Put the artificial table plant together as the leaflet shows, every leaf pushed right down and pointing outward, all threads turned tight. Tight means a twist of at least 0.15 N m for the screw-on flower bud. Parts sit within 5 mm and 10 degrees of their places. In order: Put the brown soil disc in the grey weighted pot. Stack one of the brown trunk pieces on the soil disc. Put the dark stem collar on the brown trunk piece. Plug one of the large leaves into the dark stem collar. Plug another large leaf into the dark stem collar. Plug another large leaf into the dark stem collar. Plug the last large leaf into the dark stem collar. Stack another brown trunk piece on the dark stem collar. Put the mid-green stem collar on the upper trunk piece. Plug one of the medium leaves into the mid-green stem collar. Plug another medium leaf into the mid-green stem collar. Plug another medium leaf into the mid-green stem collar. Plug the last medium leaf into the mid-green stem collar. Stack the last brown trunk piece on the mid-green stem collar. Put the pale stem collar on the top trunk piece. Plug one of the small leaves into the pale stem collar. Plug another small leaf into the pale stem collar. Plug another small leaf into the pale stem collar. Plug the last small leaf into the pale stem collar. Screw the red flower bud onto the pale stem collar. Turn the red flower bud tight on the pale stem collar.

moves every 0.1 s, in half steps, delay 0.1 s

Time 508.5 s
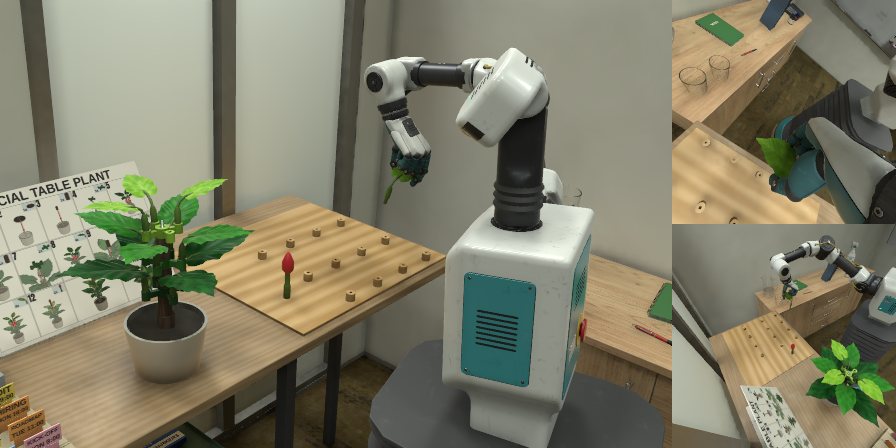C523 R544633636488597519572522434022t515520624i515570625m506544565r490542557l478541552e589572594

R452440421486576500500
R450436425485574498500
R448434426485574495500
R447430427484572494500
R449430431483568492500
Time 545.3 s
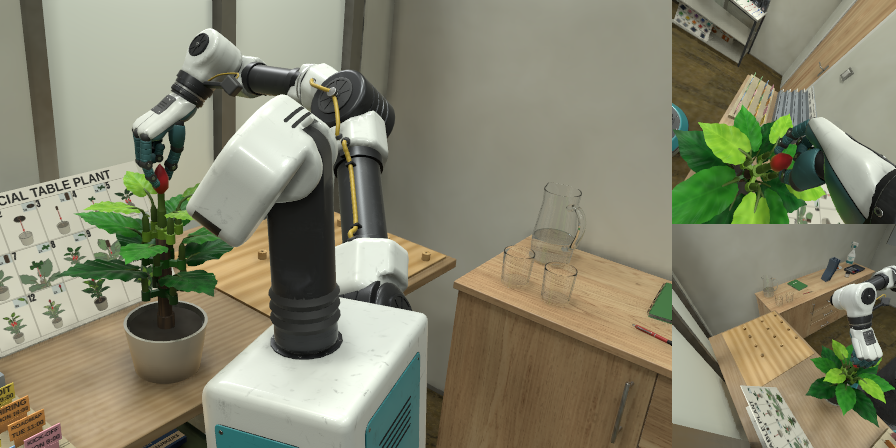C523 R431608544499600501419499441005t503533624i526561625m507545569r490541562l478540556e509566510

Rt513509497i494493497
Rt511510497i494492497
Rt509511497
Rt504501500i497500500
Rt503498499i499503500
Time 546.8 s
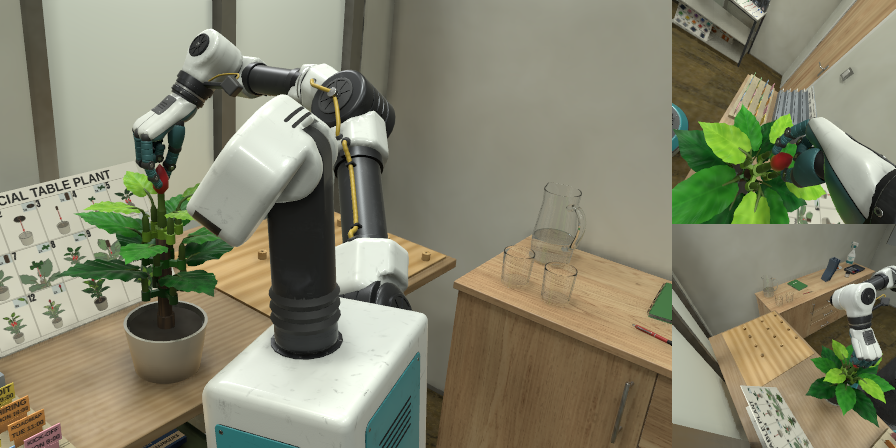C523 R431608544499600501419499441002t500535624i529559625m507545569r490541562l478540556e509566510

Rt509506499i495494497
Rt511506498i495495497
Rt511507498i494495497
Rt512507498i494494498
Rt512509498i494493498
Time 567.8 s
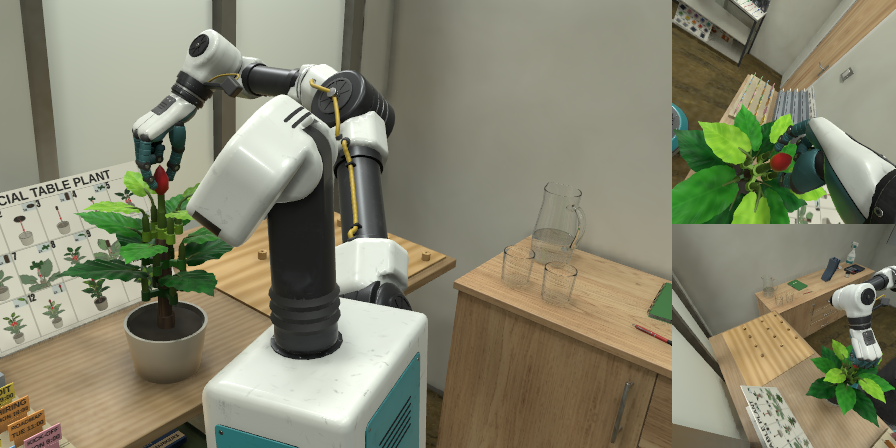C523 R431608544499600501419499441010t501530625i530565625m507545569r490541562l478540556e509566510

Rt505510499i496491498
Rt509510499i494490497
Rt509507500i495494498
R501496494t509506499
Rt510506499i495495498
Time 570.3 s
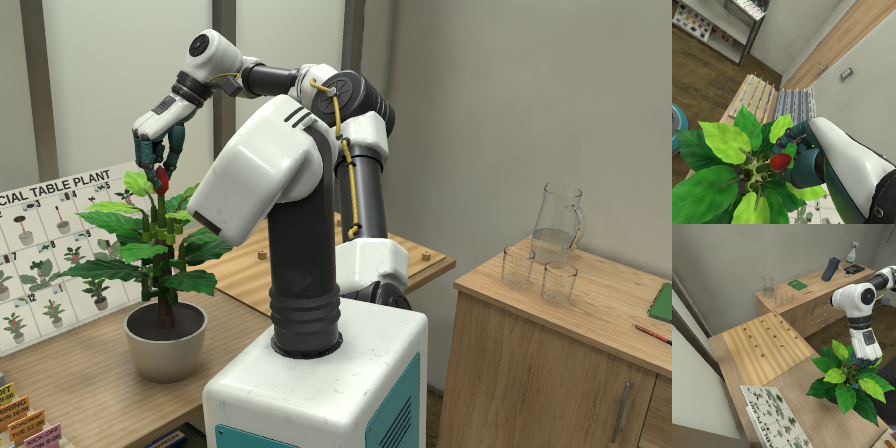C523 R431608544498600501419499441003t502534624i528560625m507545569r490541562l478540556e509566510

Rt511507498i494495497
Rt512508497i494494497
Rt512509497i494493497
Rt511510497i494492497
Rt509511497i496491498
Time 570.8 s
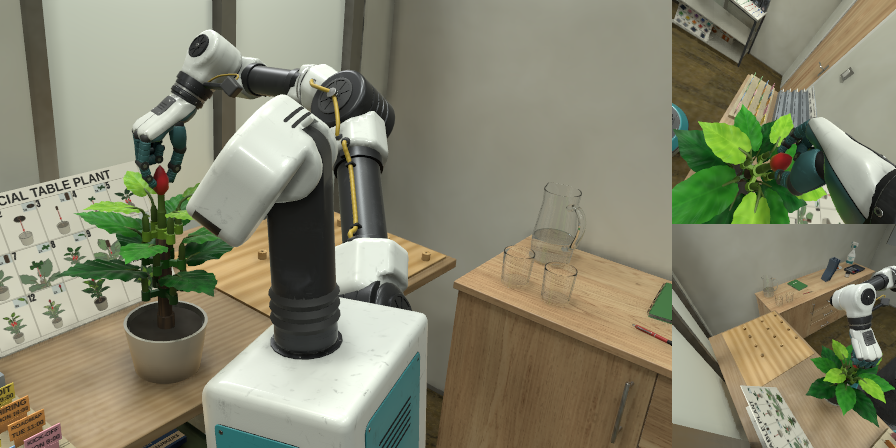C523 R431608544499600501419499441011t511529624i519565625m507545569r490541562l478540556e509566510

Rt505501499i498500500
Rt503498499i499502500
Rt502496500i499504500
Rt498497500i501503500
Rt491500500i507501500
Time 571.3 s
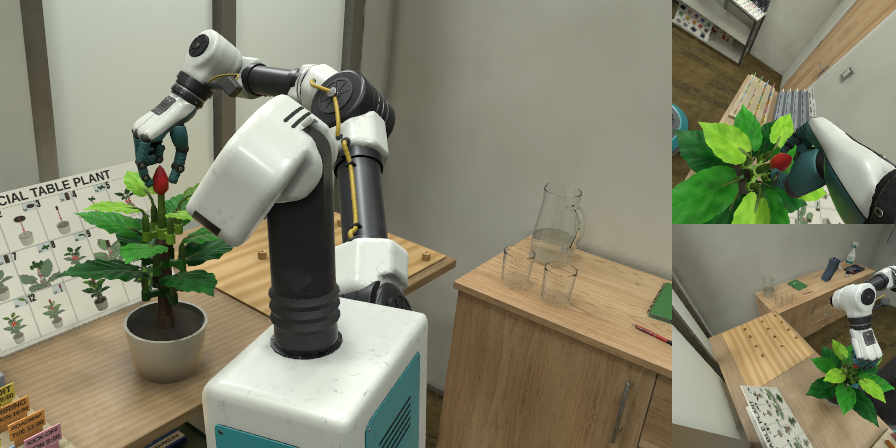C523 R431608544499600501419499441016t517526624i515569625m507545569r490541562l478540556e509566510

Rt485504500i513496500
Rt485508500i515493500
Rt491508500i509492499
Rt500509500i501492499
Rt506510499i495490498
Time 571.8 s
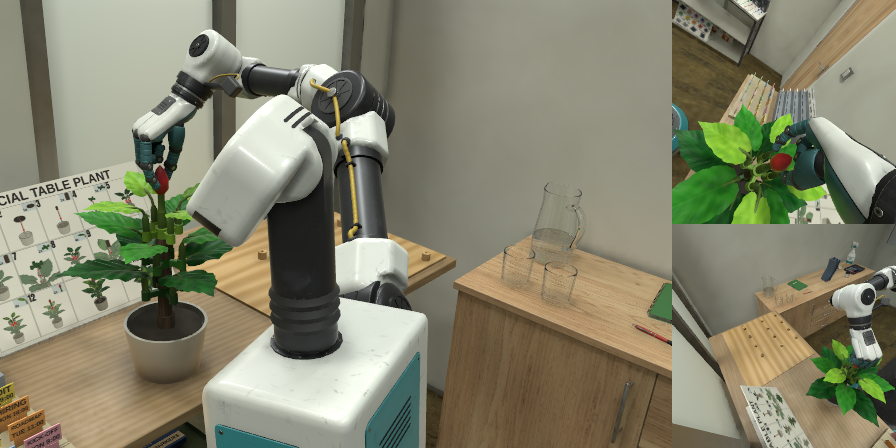C523 R431608544499600501419499441007t499532624i531564625m507545569r490541562l478540556e509566510

Rt508510499i494490498
Rt509507499i496494498
Rt510506499i496494498
Rt511506499i495495498
Rt511507498i494495497
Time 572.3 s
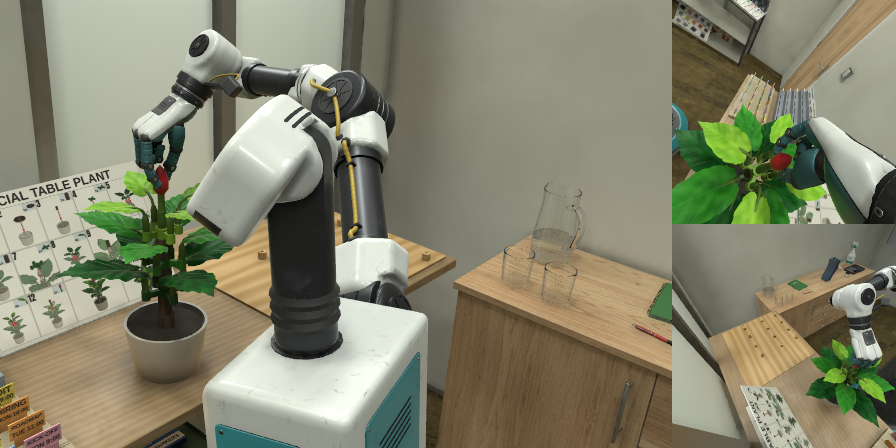C523 R431608544499600501419499441004t502533624i527560625m507545569r490541562l478540556e509566510

Rt511508498i493495497
Rt512509497i493494497
Rt512510497i494492497
Rt511510497i496491498
Rt508511497
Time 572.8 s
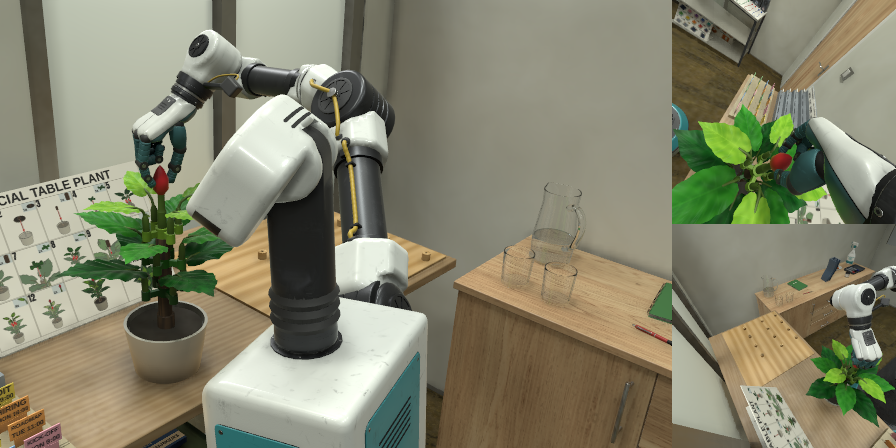C523 R431608544499600501419499441011t512529624i517566625m507545569r490541562l478540556e509566510

R502496496t504500499i499501500
Rt502497500i499504500
Rt500496499
Rt495498500i505502500
Rt487502500i511498500
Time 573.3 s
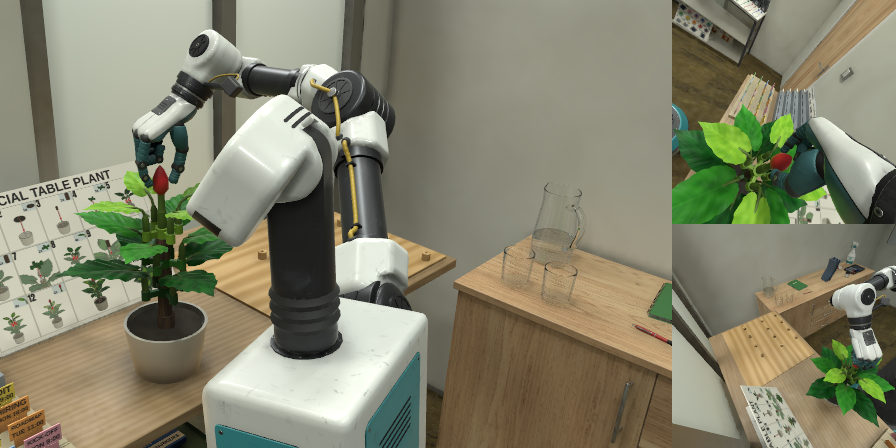C523 R431608544499600501419499441015t516527624i515569625m507545569r490541562l478540556e509566510

Rt484506500i515494499
Rt488508500i511492500
Rt496509500i504492499
Rt504510499i497491498
Rt508511499i494490498
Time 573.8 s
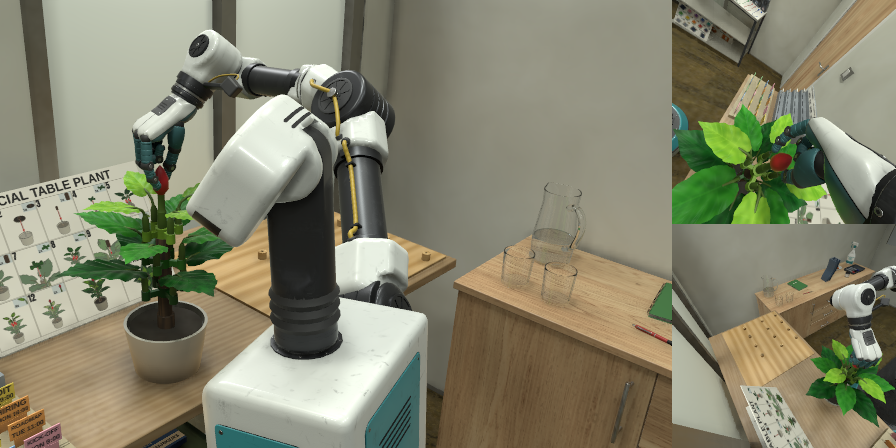C523 R431608544499600501419499441003t499534624i531561625m507545569r490541562l478540556e509566510

Rt509507499i495493498
Rt510506499i496494498
Ri495494498
Rt511506499i495495498
Rt512507498i494495497
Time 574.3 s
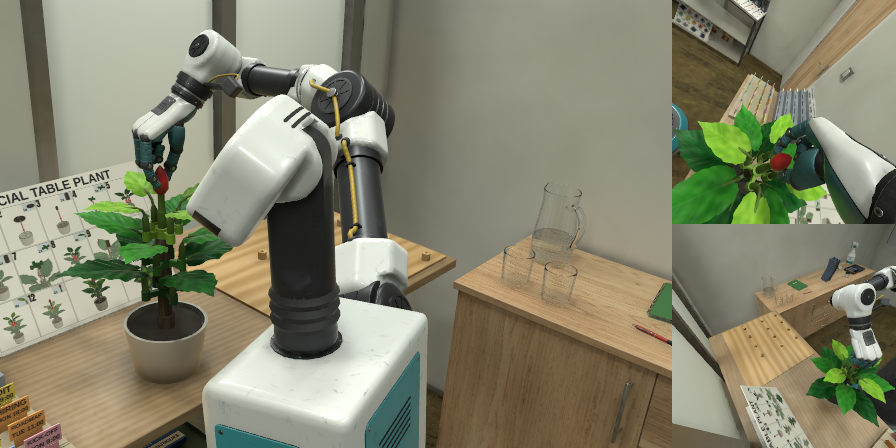C523 R431608544499600501419499441005t503533624i526561625m507545569r490541562l478540556e509566510

Rt512508497i493494497
Rt512509497i494493497
Rt510510497i494491497
Rt509511497
Rt504501499i497500500
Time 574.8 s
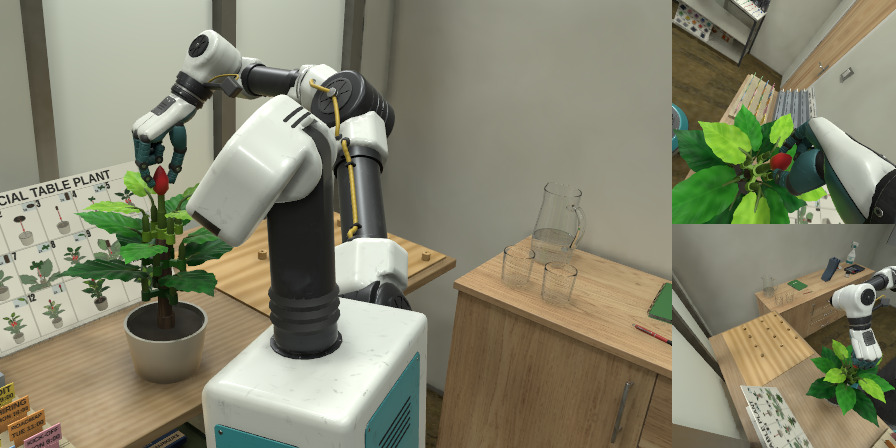C523 R431608544499600501419499441011t513529624i516566625m507545569r490541562l478540556e509566510

R502496496t502498499i499503500
Rt501497500i499504500
Rt497497500i503503500
Rt490500500i509500500
Rt485504500i514495500
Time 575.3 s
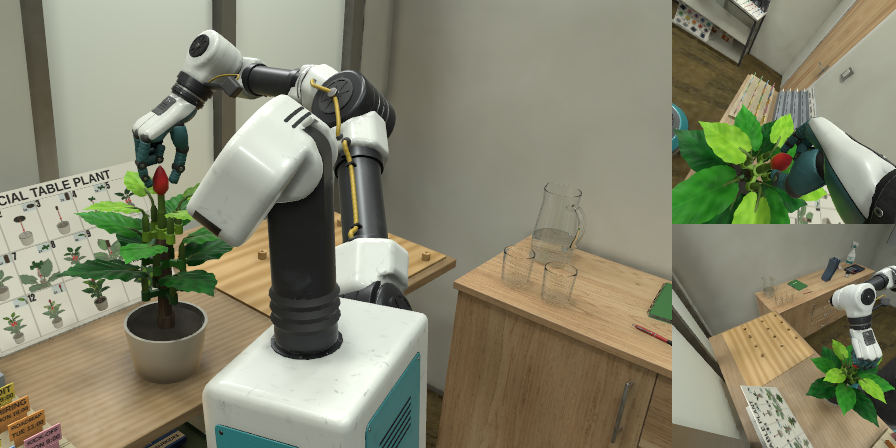C523 R431608544499600501419499441017t514526624i516570625m507545569r490541562l478540556e509566510

Rt486508500i514493500
Rt493508500i507492500
Rt501509500i499491499
Rt507510499i495490498
Rt508510498i494491497
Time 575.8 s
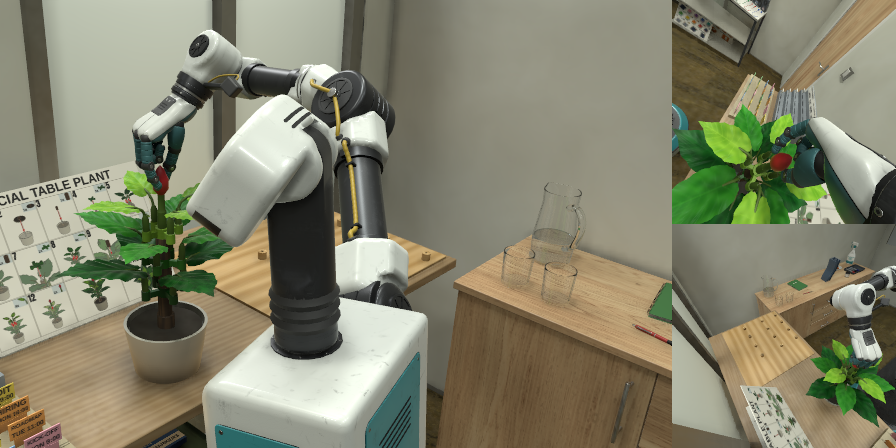C523 R431608544499600501419499441003t500535624i530559625m507545569r490541562l478540556e509566510

Rt509507499i496494498
Rt509506499i495494497
Rt511506499i495495498
Rt511507498i494495497
Rt512508498i494494497
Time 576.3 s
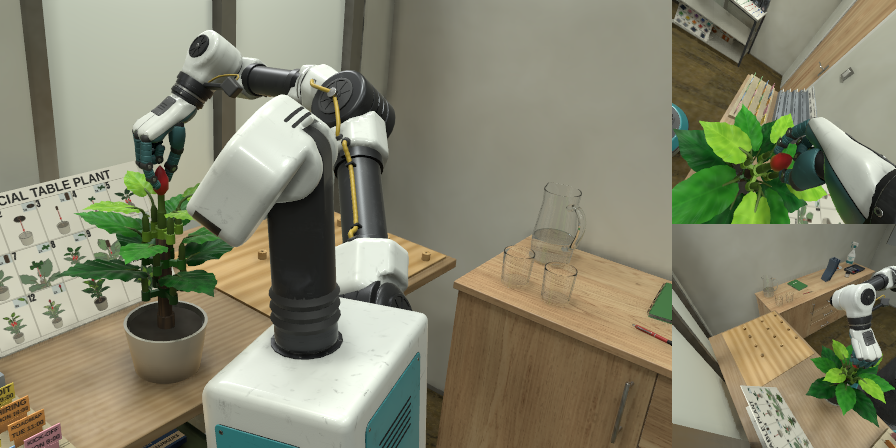C523 R431608544499600501419499441006t504532624i526562625m507545569r490541562l478540556e509566510

Rt512509497i493493497
Rt512510497i494492497
hold
Rt508511497i498490498
Rt504499499i498502500
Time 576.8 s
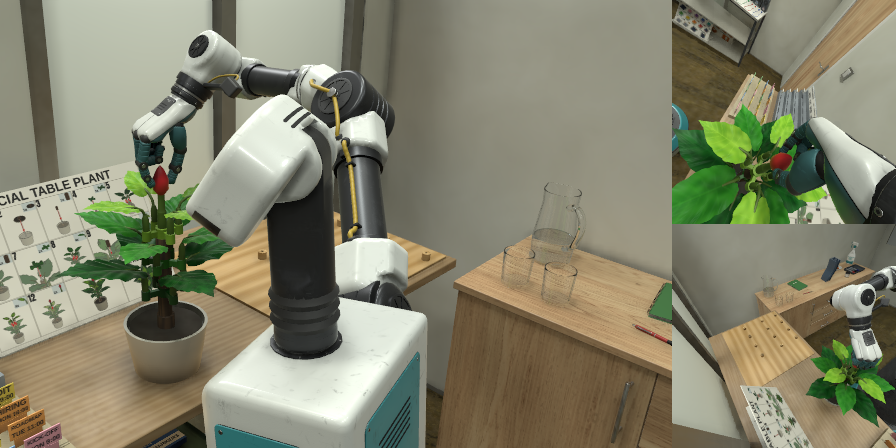C523 R431608544499600501419499441011t513529624i516566625m507545569r490541562l478540556e509566510

Rt503496500i499504500
Rt500496500
Rt493499500i506501500
Rt486503500i512498500
Rt484507500i515494500
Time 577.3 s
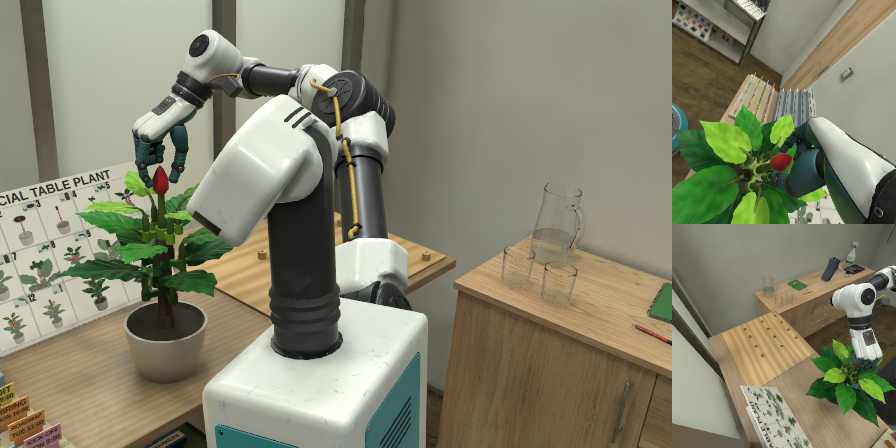C523 R431608544499600501419499441016t512526624i519569625m507545569r490541562l478540556e509566510

Rt489508500i510492500
Rt498509499i503492499
Rt506510499i496490498
Rt509510498i494490497
Rt509506500i495494498
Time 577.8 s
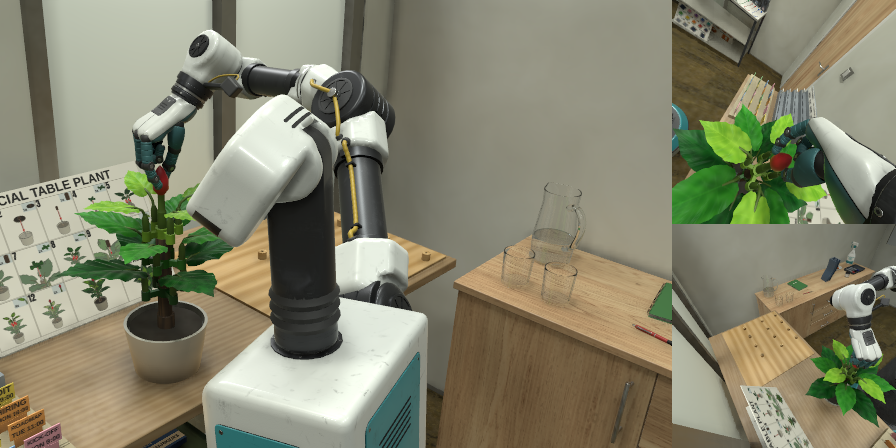C523 R431608544499600501419499441000t500536624i529559625m507545569r490541562l478540556e509566510

Rt509505500
Rt510505500i495495498
Rt511505499i495495498
Rt512505498i494495497
Rt512506497i493494497
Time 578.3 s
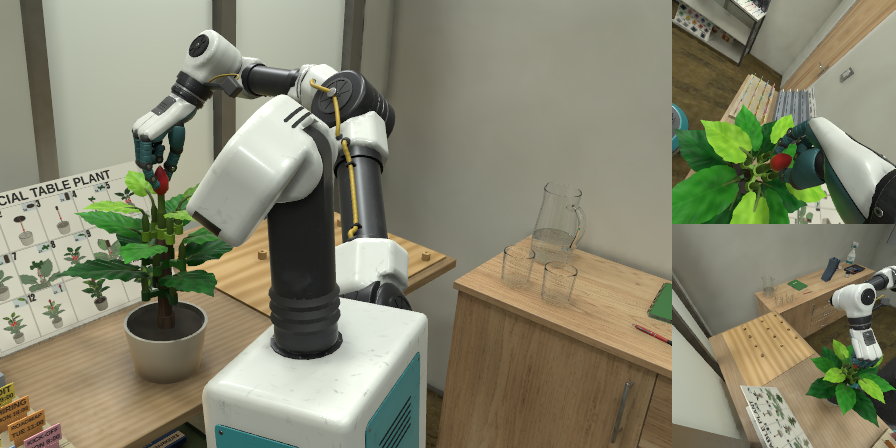C523 R431608544499600501419499441005t504534624i525562625m507545569r490541562l478540556e509566510

Rt512507497i493493497
Rt512509497
hold
Rt507500500i498501500
Rt506497500i498504500
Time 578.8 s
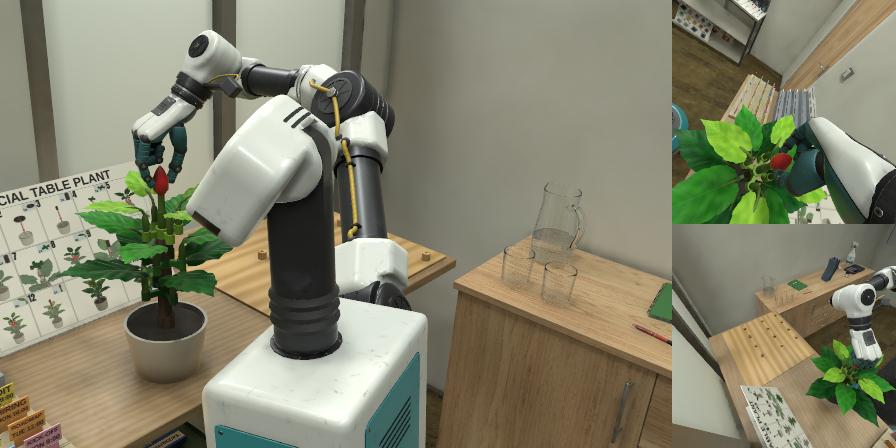C523 R431608544499600501419499441011t512529624i517566625m507545569r490541562l478540556e509566510

Rt504497500i498504500
Rt496498500i503502500
Rt489501500i510499500
Rt484505500i514495500
Rt486508500i513493500
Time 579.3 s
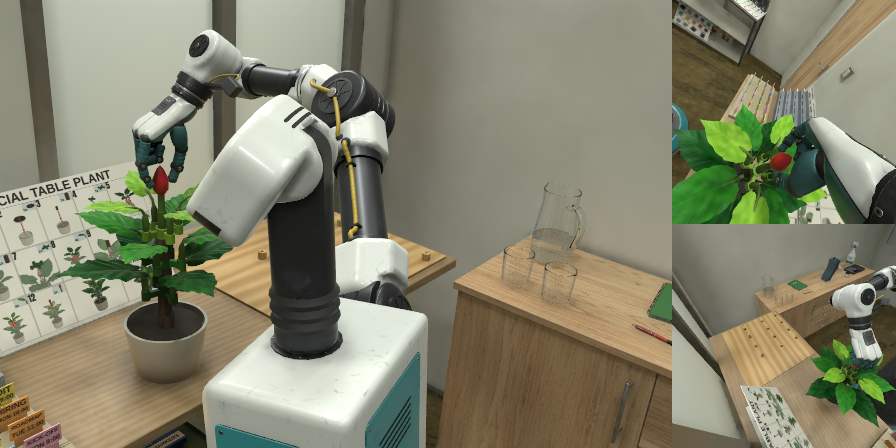C523 R431608544499600501419499441016t511526624i520569625m507545569r490541562l478540556e509566510

Rt494508500i506492500
Rt503510499i498491498
Rt508510499i494490497
Rt510507500i495493498
hold
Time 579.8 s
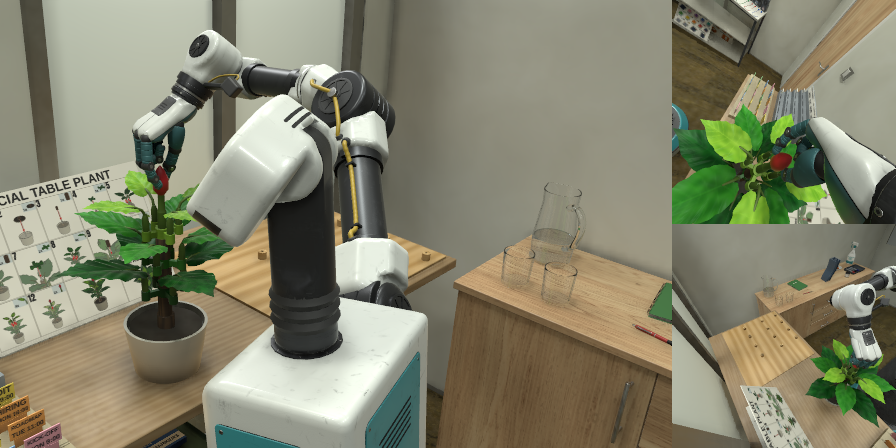C523 R431608544499600501419499441001t500536624i529559624m507545569r490541562l478540556e509566510

Rt510506499i495494498
Rt511506499i494495498
Rt512506498i493495497
Rt513507498i493495497
Rt514508497i493494497
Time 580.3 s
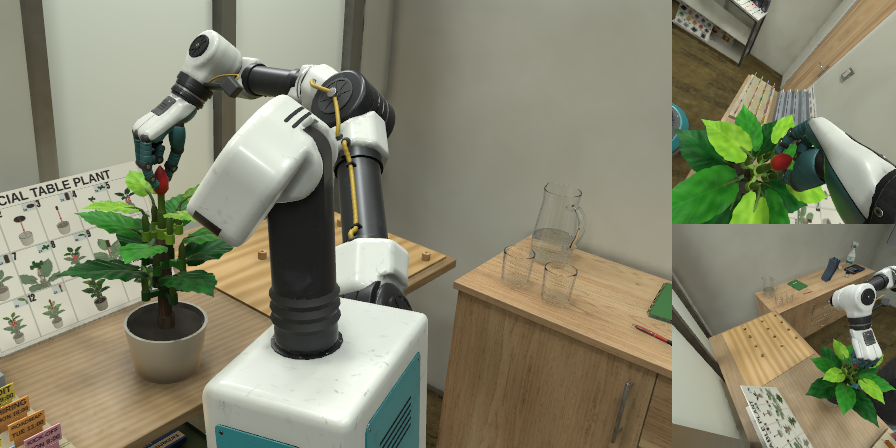C523 R431608544499600501419499441006t503532624i523562625m507545569r490541562l478540556e509566510

Rt515509498
Ri496492498
Rt510510498
Rt509505499i499495499
Rt508498500i499501500
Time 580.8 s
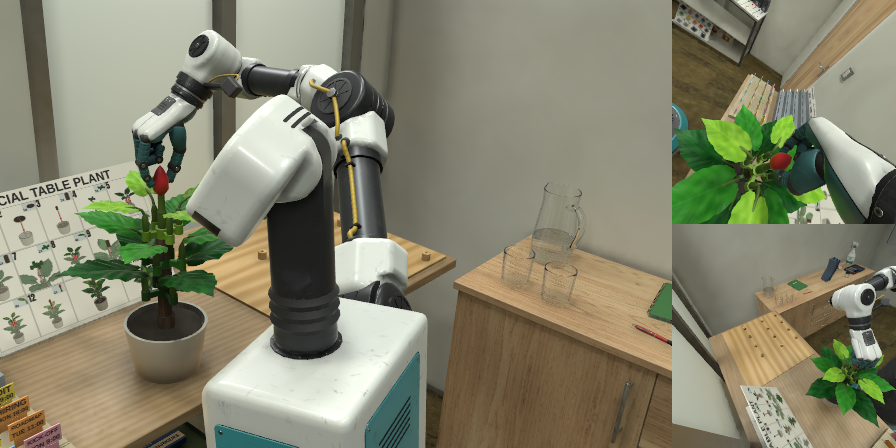C523 R431608544498600501419499441010t509530624i515566625m507545569r490541562l478540556e509566510

Rt507496500i499504500
hold
Rt500498500
Ri500501500
Rt499499500
hold
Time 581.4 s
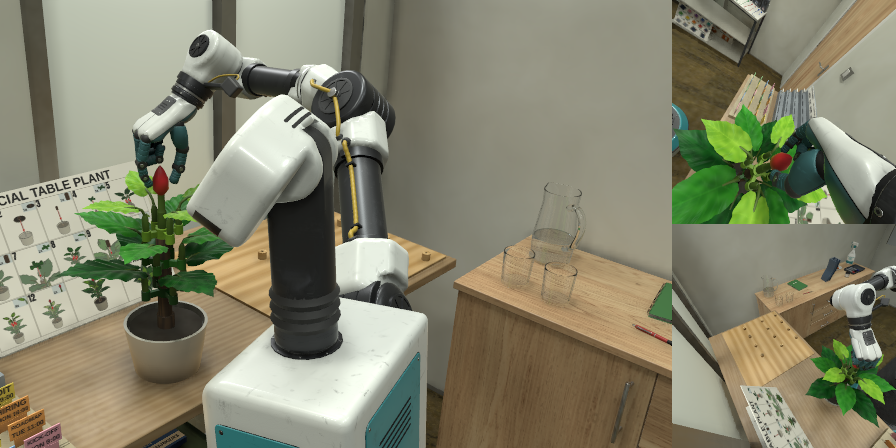C523 R431608544499600501419499441017t516525624i515570625m507545569r490541562l478540556e509566510

Ri500499500m500500502r500500502l500500501
Rt499499500r500499503l501499503
Rt499501500i500498500m500499505r500499504
Rt499504500i500495500r500500502
Rt500504500l500500501
Rt500504500i500495500
Rt500501500i500497500
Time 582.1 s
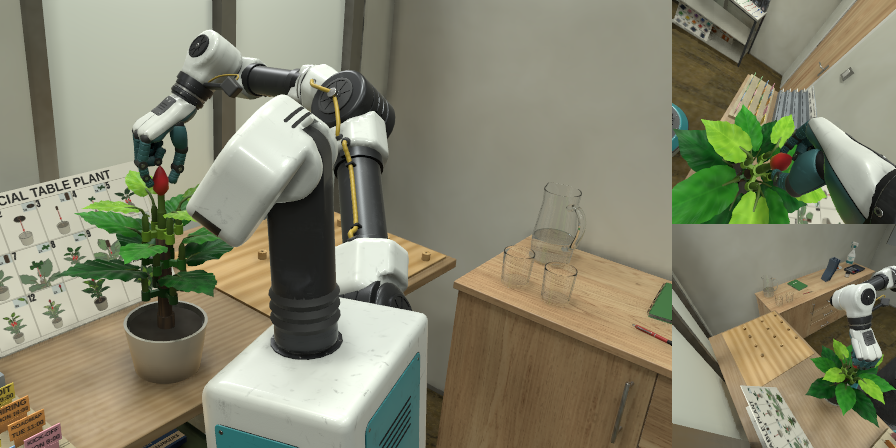C523 R431608544499600501419499441013t515528624i515567626m507543574r490540566l479539559e509566510

Rt502518495i503481494m500500498r500500498l500500499
Rt504533486i506467485m500500497r500500497l500500497
Rt505541479i508459477m500500497r500500497l501500497
Ri508460478m500500497r500500497
R502496496500506500500t505540479i507459477m500500497r500500497l501501498
R501496494500512500500m500500497l500500498
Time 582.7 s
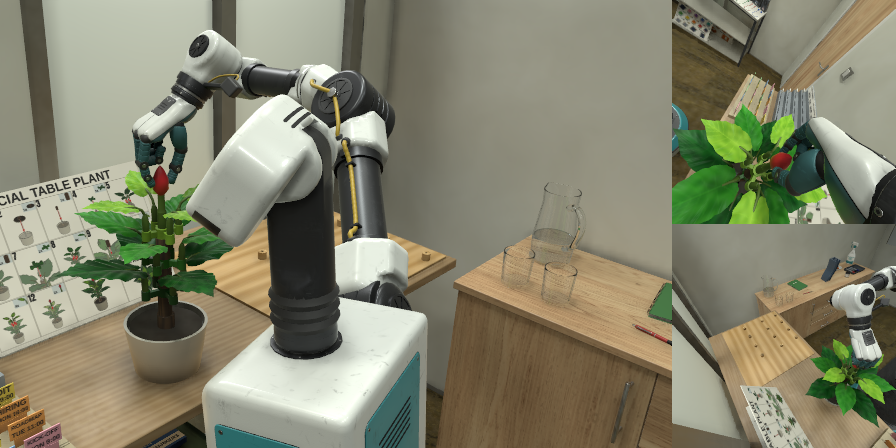C523 R431608544499600501419499441009t515531624i515565625m507544571r490540562l479539556e509566510

R501496494500518500500i508459477m500500497r500500497l500500498
R501496494500520500500m500500497l500500498
R500496496500522500500m500500497r500501497l500501498
R500496496500522500500
R501496497502524499500t509540480i508459478m500500497r500501498l500501498
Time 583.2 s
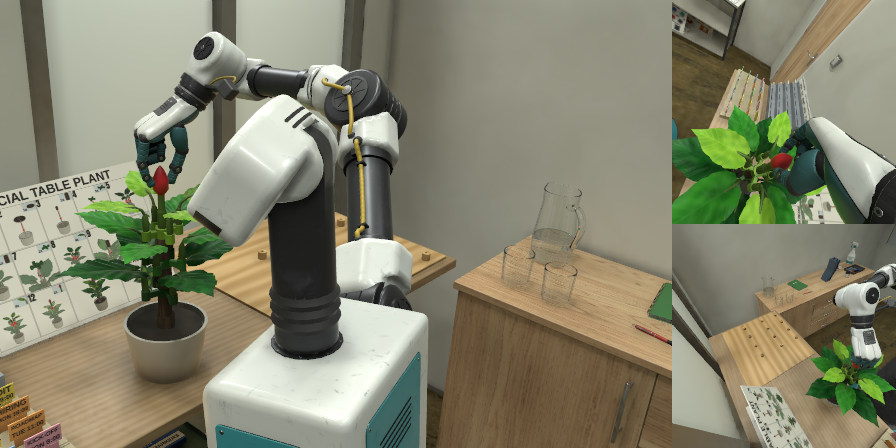C523 R431608543499600500411499454009t512531624i516565625m507544566r490541558l479540553e513565510

R499496498503524501500
R499496498501524502500
R499496498501522502500t512541479i508460478m500501499r499501499l500501499
R499496498500522500500
R502496499502522499500
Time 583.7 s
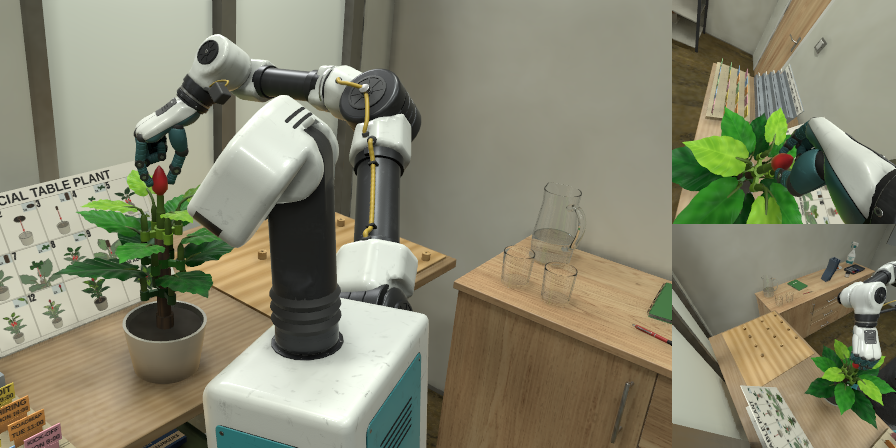C523 R431608543499600501405499470008t510531623i516565625m507544563r490541556l478541551e519565509

R503496498500520500500
R503496498500514500500
R503496498500510500500
R503496498502508499500t515540479r500501500
R503496498502508499500
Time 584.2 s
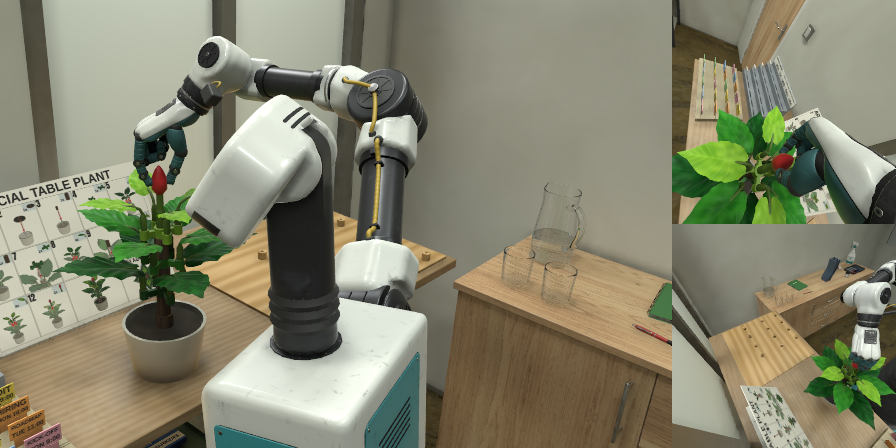C523 R431608543499600501401499484009t509531623i516565625m507545563r490542556l478542551e521565509

R503496498500510500500
R503496498500510500500
R503496498502508499500t516540479i508460479
R503496498502508499500
R503496498502508499500
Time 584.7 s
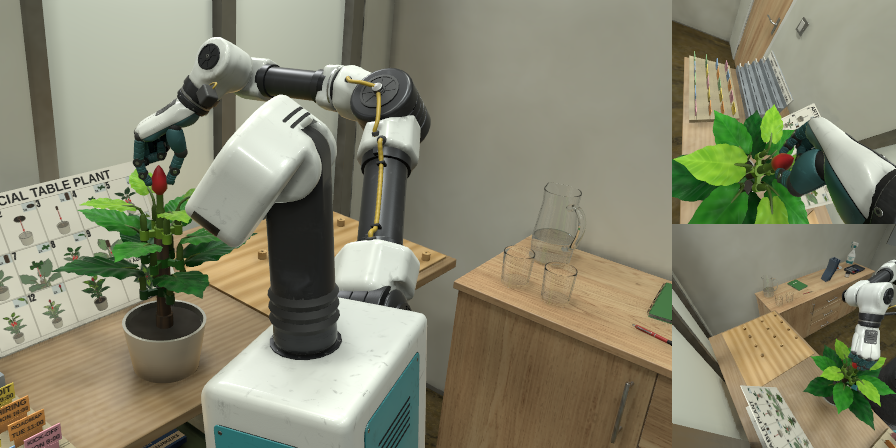C523 R430608543499600501400499490009t510531623i516565625m507545563r490543556l478542551e523564509

R505496497500508500500
R504496495500508500500
R504496495500508500500t516540478
R502496496502508499500
R504496495502508499500
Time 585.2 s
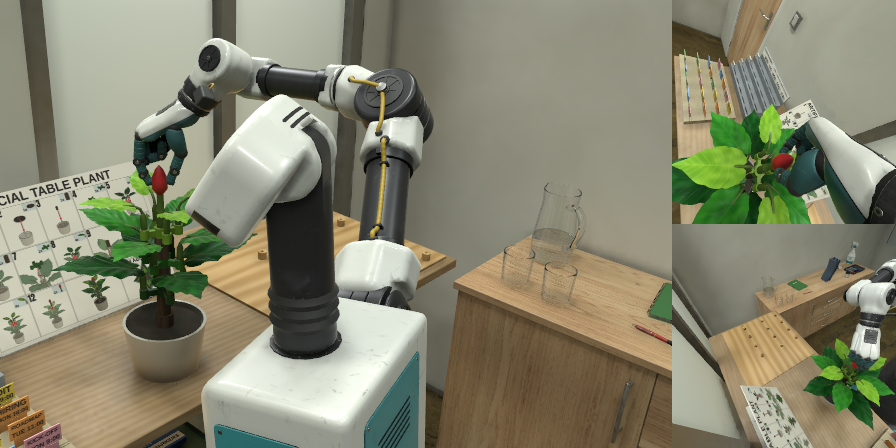C523 R430608543499600501400499496009t511531623i516565625m507545563r490543556l478542551e524564508

R504496495500510500500
R504496495500510500500
R504496495500508500500t517540478i508460479
R504496495502512499500
R504496495501518497500
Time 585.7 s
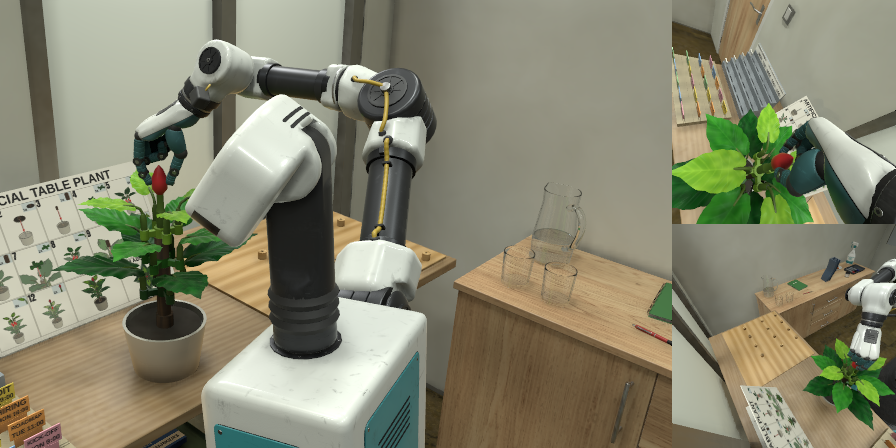C523 R430608544499600502400498503009t513531623i516566625m507545563r490543556l478542551e525564508

R503496493499518498500
R500496493500514500500
R500496493500510500500
R500496493500508500500
R500496496500498500500
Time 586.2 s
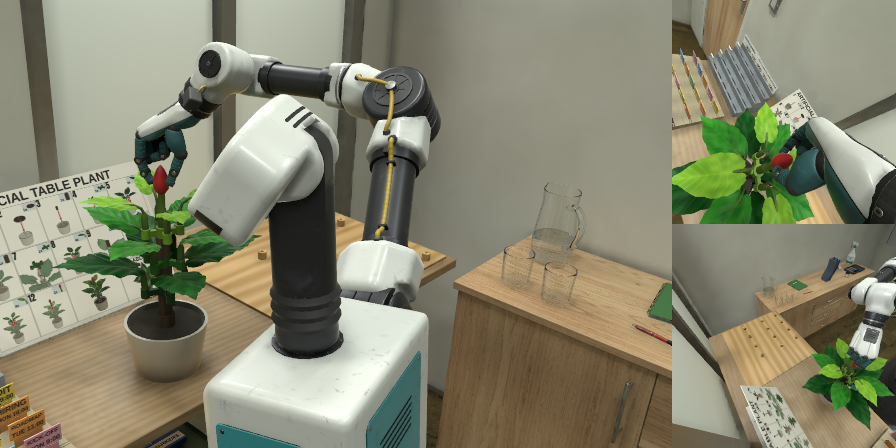C523 R431608544499600502401499514009t516531623i515565625m507545563r490543556l478542551e526563507

hold
hold
hold
R500496496500502500500t511540479
hold
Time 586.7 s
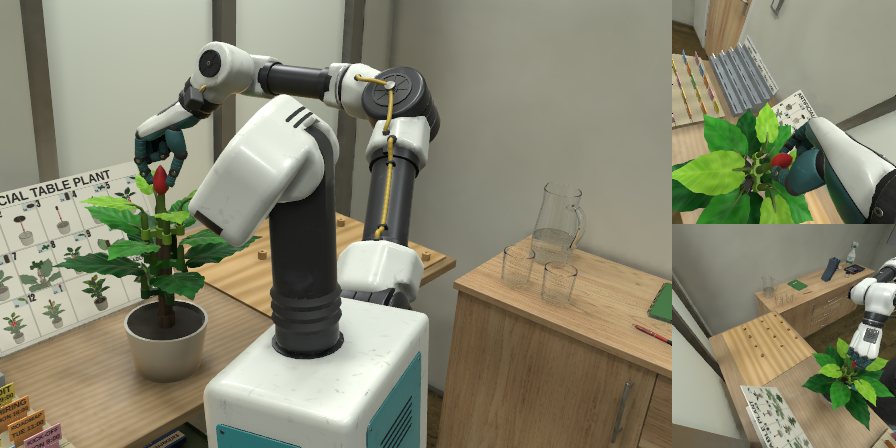C523 R431608544499600502401499512009t517531624i515565625m507545563r490543556l478542551e526563507

hold
hold
hold
hold
hold
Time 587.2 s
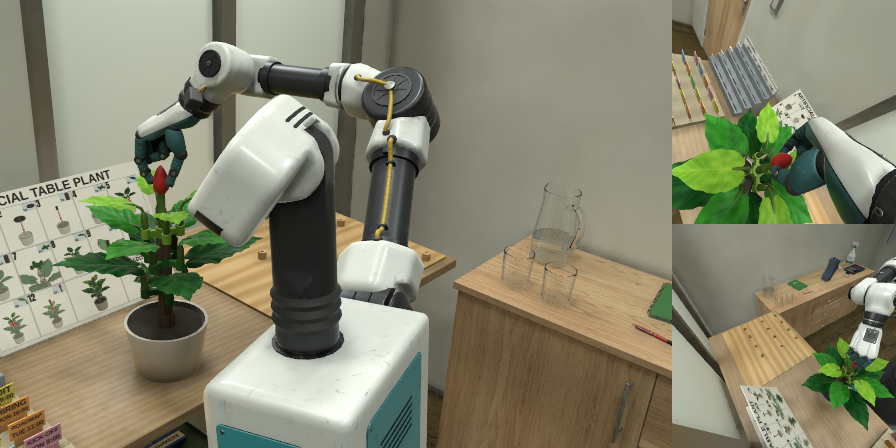C523 R431608544499600502401499512009t518531624i515565625m507545563r490543556l478542551e526563507

Rt509540479
hold
hold
hold
hold
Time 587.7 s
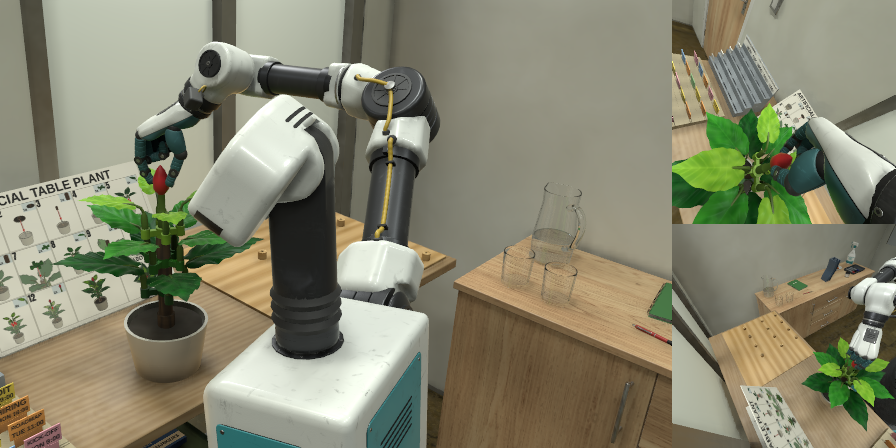C523 R431608544499600502401499513009t518531624i515565625m507545563r490543556l478542551e526563507

hold
hold
Rt507540479
hold
hold
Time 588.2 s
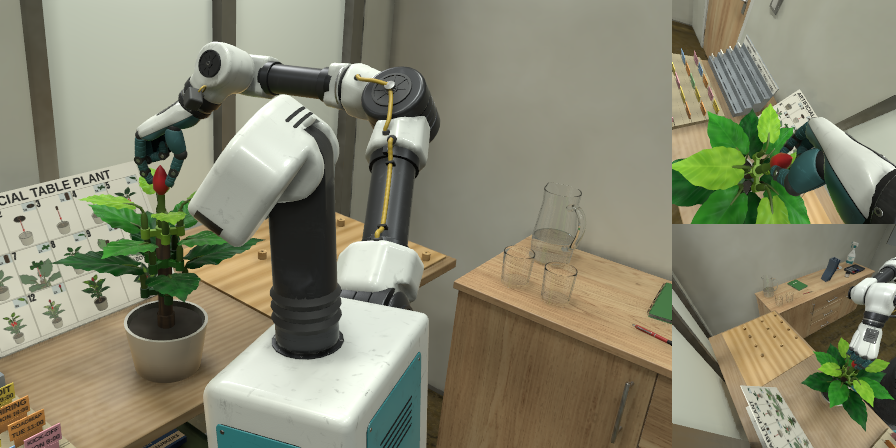C523 R431608544499600502401499513009t518531624i515565625m507545563r490543556l478542551e526563507

hold
hold
hold
hold
Rt506539480
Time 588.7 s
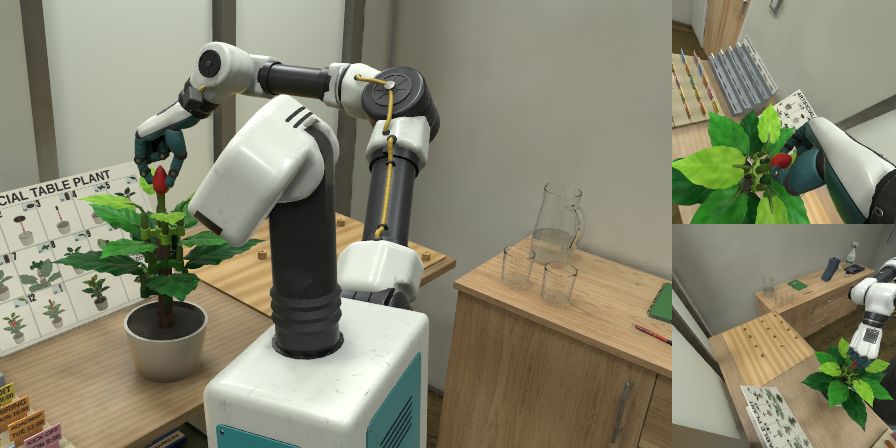C523 R431608544499600502401499513009t518531624i515565625m507545563r490543556l478542551e526563507

Rt503521492i504478492
Rt499500500i500499500
Rt500498500i500502500
Rt501497500i500504500
Rt500491500i500509500m500499503r500499502l500499501
Rt498490500m500499506r501497503l501497503
